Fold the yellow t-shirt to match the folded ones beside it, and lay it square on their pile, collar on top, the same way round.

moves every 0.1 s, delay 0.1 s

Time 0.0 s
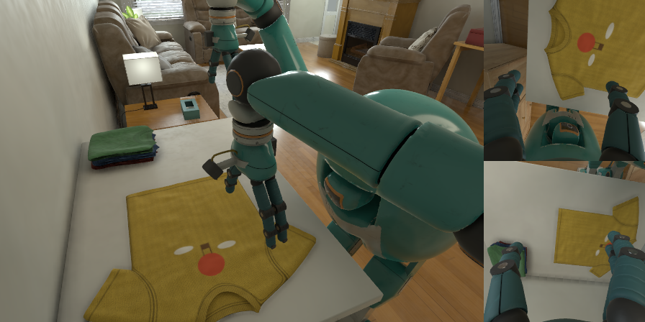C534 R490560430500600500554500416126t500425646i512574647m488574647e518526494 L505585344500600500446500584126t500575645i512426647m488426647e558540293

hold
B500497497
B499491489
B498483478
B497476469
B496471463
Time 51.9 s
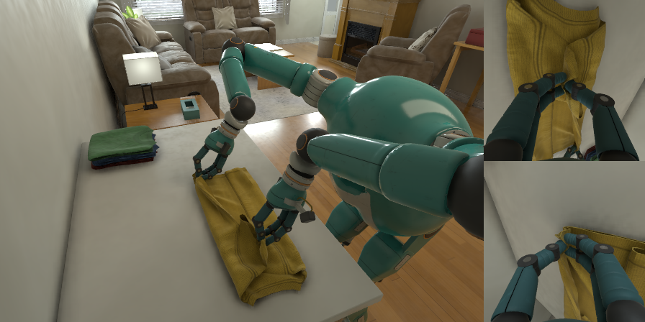C534 R469626425445581477575559531000t500495646i512507647m488507647e493558509 L514622361461591484416458465000t500508646i512495647m488496647e568546307

R501502501 L503506502
L501502501
hold
hold
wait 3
Rt500520489i500485493m500486493 L500500500500500501500t500480489i500516491m500514492
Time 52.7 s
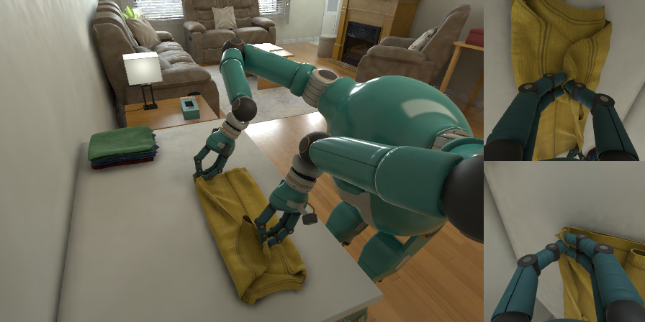C534 R469626425444580477574560530000t500495646i512507647m488507647e492558509 L515624362460590483417457466000t500508646i512495647m488496647e567547307

Rt500505495i500497497m500498497 Lt500494495i500503496m500501497
Rt500487499i500511499m500511499 Lt500510499i500487499m500486500
Rt500481500i500516500m500516500 Lt500516500i500483499m500482500
Rt500479501i500517501m500517501 Lt500518501i500480500m500481501
Rt500488501i500510501m500509501 Lt500510501i500489501m500490501
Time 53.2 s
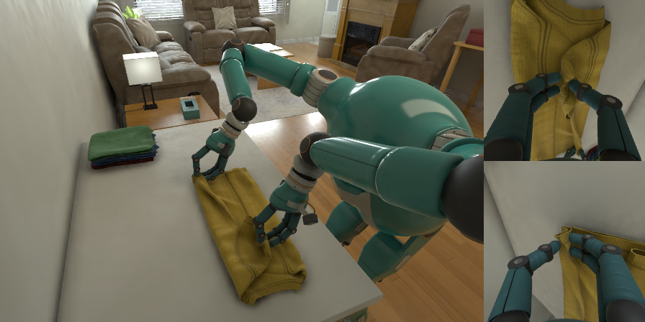C534 R469626425444580477574560530019t500482645i512518646m488518646e492558509 L515624362460590483417456466018t500519645i512484646m488483646e567547307

Rt500496500i500503500 Lt500503500m500496500
hold
Rt500501500 Li500501500
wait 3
R501500500501500499500 L501500500501500499500
R501500501502500496500 L502500501501500497500
R502499501502500494500 L503500501502500495500
R502499501503500494500 L503499502502500495500
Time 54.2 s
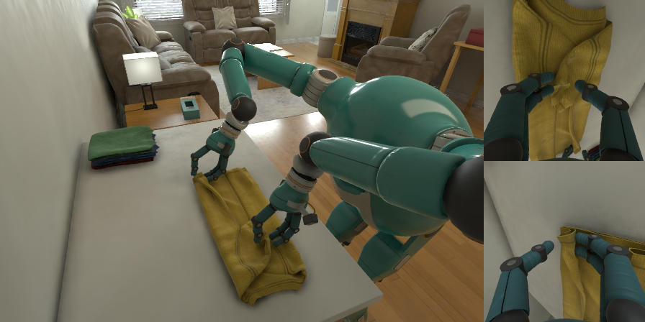C534 R469626425446581478575558531032t500475646i512524646m488524646e492558509 L516624362461591484416458465031t500525645i512476647m488476646e567547307

R502500501503500493500 L504500502502500495500
R503500501503500492500 L505500502502500495500
R503499502503500492500 L505500502502500494500
R503499502504500492500 L505499502502500494500
R504499502504500492500 L506500502503500494500
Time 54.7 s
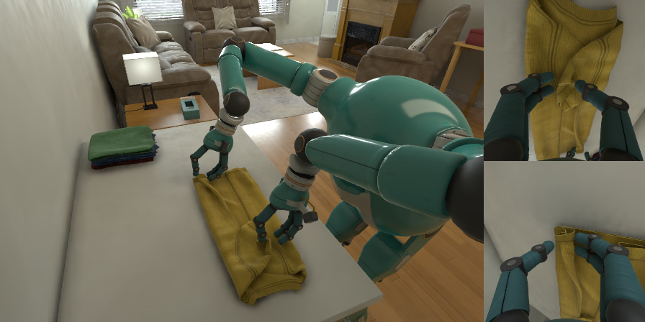C534 R471626426458589482582545534032t500475646i512524646m488524646e493557508 L518624363471595488412468464031t500525645i512476647m488476646e567547307

R505500501503500492500 L507500502503500494500e502497500
R505500501503500491500 L507500503503500494500
R505500502504500490500 L507499504502500494500
R506500503504500490500 L509500504502500493500
R507500503504500491500 L510500504503500493500
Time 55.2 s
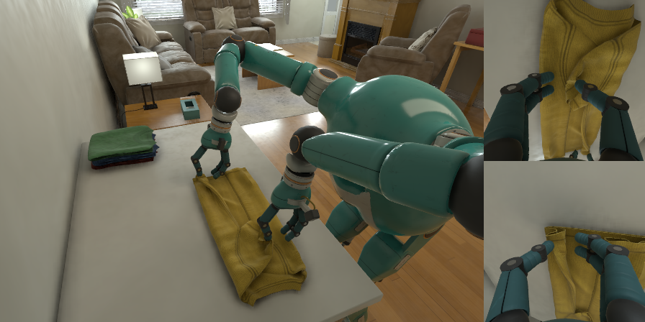C534 R474626427474596489588529537032t500475646i512524646m488524646e492555506 L522624365482598493409480462031t500525645i512476647m488476646e568546307

R508500503504500491500 L512501504503500493500
R508500504504500490500 L512501505503500493500
R508500504504500490500 L512500505503500494500
R507500503504501490500 L510500504502500494500
R507500502504501491500 L509500503502500494500
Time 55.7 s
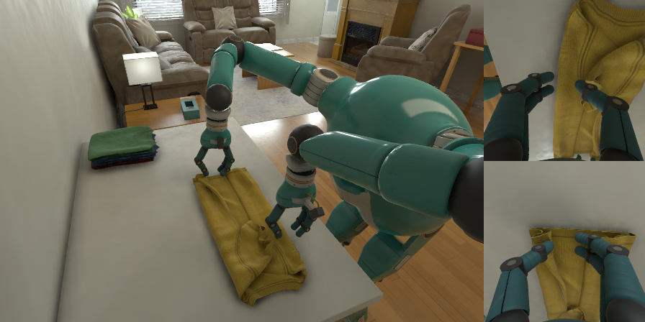C534 R479626429493600497592508538032t500475646i512524646m488524646e491556504 L529624368495600498408495462031t500525645i512476647m488476646e568547306

R506499503503500494500 L508499502502500495500
R505495503502500496500 L507495501502500496500
R505491502501500497500 L507492501501500497500
R504489501501500498500e502493499 L505490500501500498500
R502488501501500498500e502493499 L504489500501500498500
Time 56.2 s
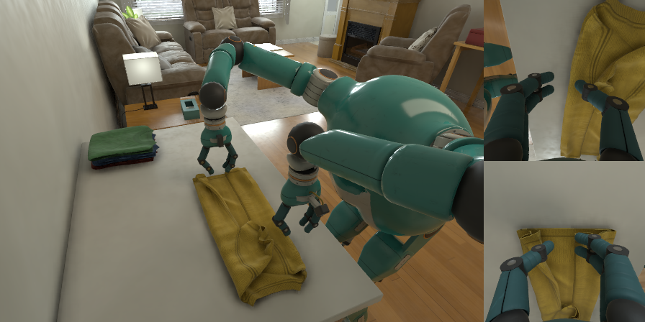C534 R482624430502600501592497538032t500475646i512524646m488524646e491555503 L533622369502600501408503462031t500525645i512476647m488476646e569547306

R501487500e502494500 L502488499
R499486500500500500500 L500487498500500500500
R498484500500500501500 L499486497499500501500
R497483499500500502500 L498484496e507491500
R496482499 L496483496499500501500e506491501
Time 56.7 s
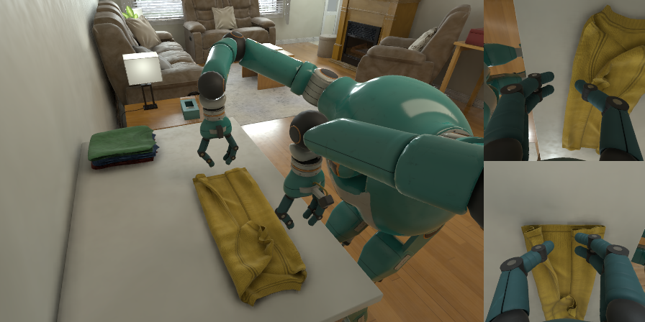C534 R482617431504600501592496538032t500475646i512524646m488524646e492552503 L534616368503600501408504462031t500525645i512476647m488476646e572544305

R496482498499500501500 L495483496e505493501
R495482498499500501500 L494483495500500501500e506494500
R494481498 L493482495500500502500
R493481497500500501500 L493482495
R493481497 L493482495499500501500
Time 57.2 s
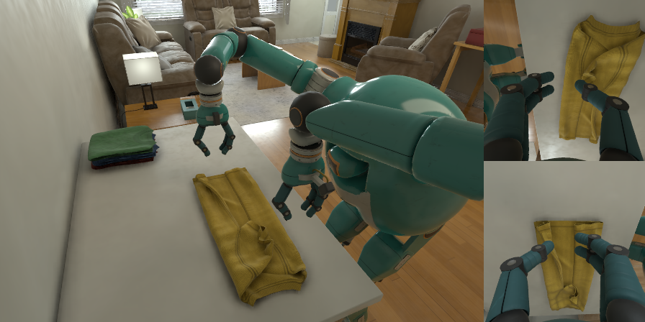C534 R480607430501600500592499538032t500475646i512524646m488524646e493548503 L531606365501600501408501462031t500525645i512476647m488476646e575540305

R495485498500500501500 L494486496
L497494498
R499499500
hold
hold
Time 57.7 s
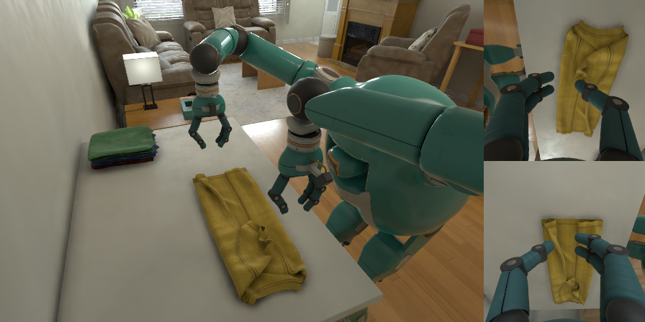C534 R478601429500600500592500538032t500475646i512524646m488524646e493547501 L529601364500600500408500462031t500525645i512476647m488476646e576539306

hold
R496502498500500499500t500496500i500504500m500504500 L495501500501500498500t500504500i500495500m500496500
R492504496501500497500t500493500i500507500m500507500 L489502499501500497500t500507500i500493500m500493500
R488507495502500495500 L484504498502500496500t500506500
R486508494503500494500 L481505498502500495500
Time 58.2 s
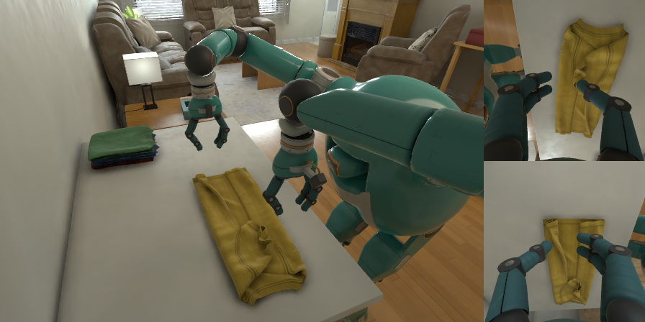C534 R475602428503600501592497538041t500471646i512528647m488528647e493547500 L526601363503600501408503462040t500530645i512472647m488472647e574540307

R486509493503500493500 L480507499502500494500
R485511493503500493500 L480509499503500493500
R486513494503500492500 L481510499503500492500
R487513494504500492500 L482512498503500492500
R489514495504500492500 L485513498503500492500
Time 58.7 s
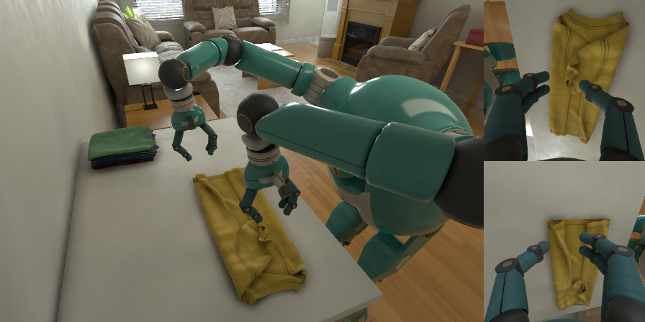C534 R468607425517598507591481538045t500468646i512531647m488531647e488552489 L516605363517598507409518463045t500531645i512470647m488469647e564544310

R492515497503500492500 L488514498503500493500
R495516498503500493500 L492515499503500493500
R496517499502500495500 L495515499503500494500
R498517499502500496500 L496516499502500495500e492508504
R499517499502500496500e499507493 L497517499501500496500
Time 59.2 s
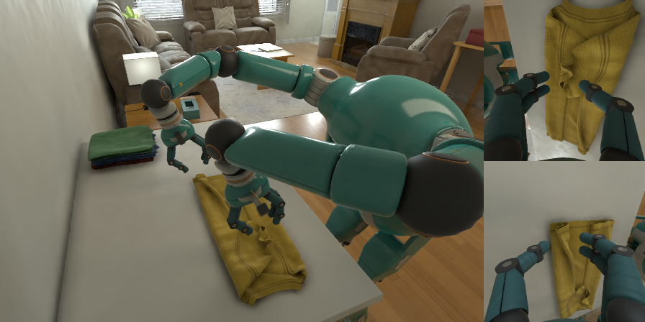C534 R465617423531594513587467536045t500468646i512531647m488531647e485559479 L511614362530594513412533464045t500531645i512470647m488469647e555552314

R499516500501500497500 L498517499501500496500
R498514500501500497500 L499516499502500497500
R499513500 L500514500501500497500
R501511500501500498500 L500511500501500498500
R504507501 L503508501
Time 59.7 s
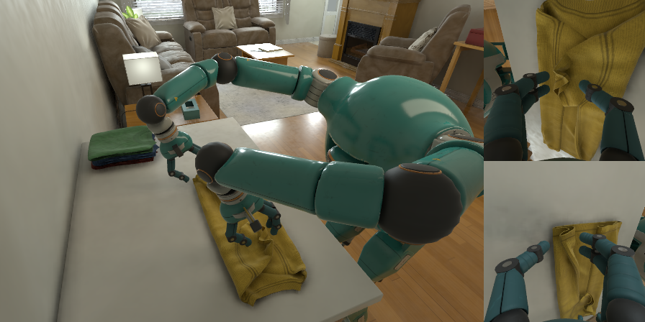C534 R464624423535592515585462536045t500468646i512531647m488531647e484563476 L510622362536592514415539465045t500531645i512470647m488469647e552556315

R507503502 L507504503
R509501504 L510502504
R510500505 L511501504
R510500504 L511500504
R510500504 L511499505
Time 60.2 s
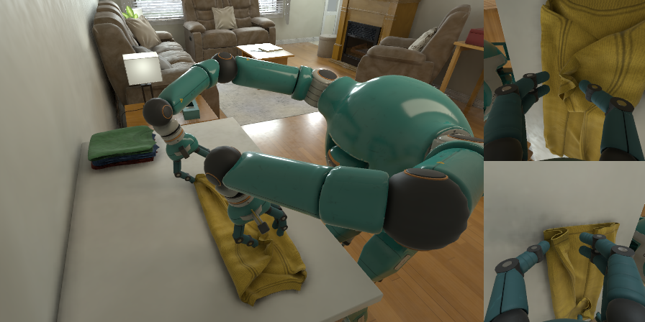C534 R469625425536592515585461536045t500468646i512531647m488531647e484563479 L515624363536592515415539465045t500532645i512470647m488469647e554556313

R510500504 L511500505
R510500504 L511500505
R510500504 L511500504
R511500504 L511499504
R510499504 L511499505
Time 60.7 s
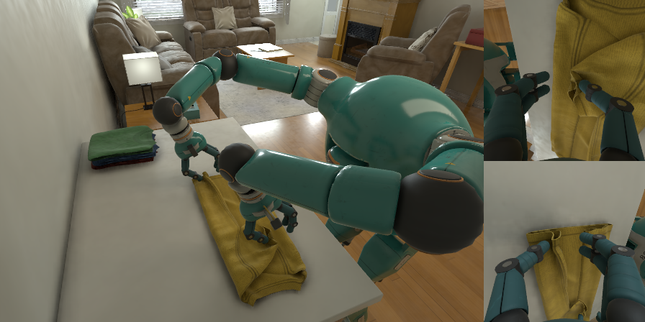C534 R474625427536592515585461535045t500468646i512531647m488531647e485562484 L521624366536592515415539465045t500532645i512470647m488469647e556556311

R510499504 L511499505
R510500504 L511500504
R510500504 L511500504
R510500504 L511499505
R510500504 L511499505
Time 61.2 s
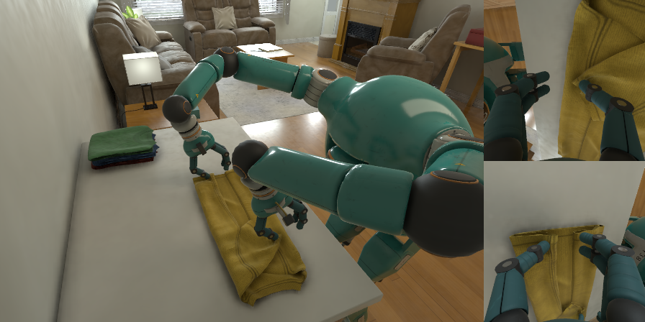C534 R480625429536592515585461535046t500468646i512531647m488531647e486561488 L527623369536592515415539465045t500532645i512470647m488469647e559555310

R510500505 L511500504
R510500505 L510500504e504494499
R510500504 L511500505e504494499
R510499504 L511500505
R510498504 L511500504
